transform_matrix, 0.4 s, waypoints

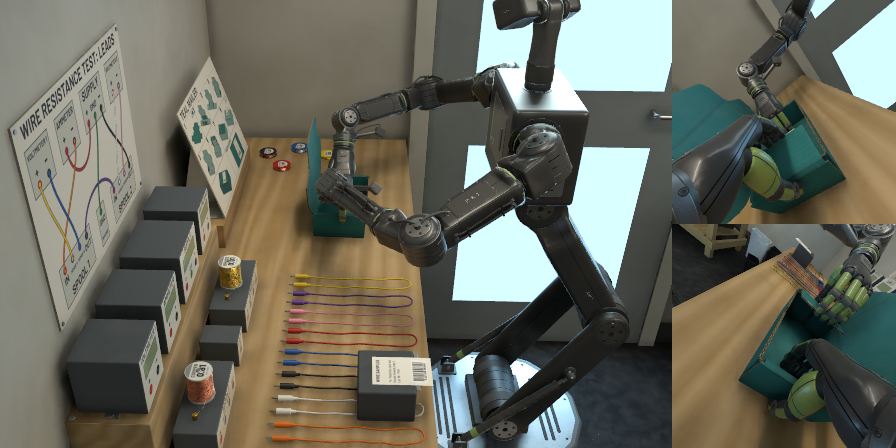R 464 -195 16, 1 3 -100, 6 100 3, 50, tips 15 15 125, 21 80 125, 4 80 125, -13 80 122, -28 82 109. L 469 -28 82, -2 -32 -95, 6 94 -32, 70, tips 15 -5 125, 21 -90 126, 4 -90 125, -12 -91 122, -28 -90 109. Base. Camera 449 1630 1051, 2 -85 -53, -100 -2 0
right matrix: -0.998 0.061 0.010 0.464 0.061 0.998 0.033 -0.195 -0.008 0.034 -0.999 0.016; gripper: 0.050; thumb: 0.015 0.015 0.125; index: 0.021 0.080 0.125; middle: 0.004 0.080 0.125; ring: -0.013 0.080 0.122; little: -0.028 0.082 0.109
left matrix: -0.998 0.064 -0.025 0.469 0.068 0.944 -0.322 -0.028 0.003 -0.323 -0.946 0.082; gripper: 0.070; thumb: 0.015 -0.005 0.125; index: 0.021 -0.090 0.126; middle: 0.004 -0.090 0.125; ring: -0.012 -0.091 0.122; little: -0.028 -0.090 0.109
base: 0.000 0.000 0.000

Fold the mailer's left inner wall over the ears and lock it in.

right matrix: -0.998 0.057 -0.002 0.460 0.057 0.998 -0.001 -0.200 0.002 -0.001 -1.000 0.000; gripper: 0.035; thumb: 0.016 0.018 0.125; index: 0.020 0.071 0.125; middle: 0.005 0.084 0.126
left matrix: -0.998 0.067 -0.012 0.469 0.068 0.994 -0.084 -0.034 0.006 -0.084 -0.996 0.064; gripper: 0.053; thumb: 0.017 -0.035 0.122; index: 0.021 -0.076 0.126; middle: 0.004 -0.081 0.124; ring: -0.012 -0.085 0.122; little: -0.027 -0.090 0.109
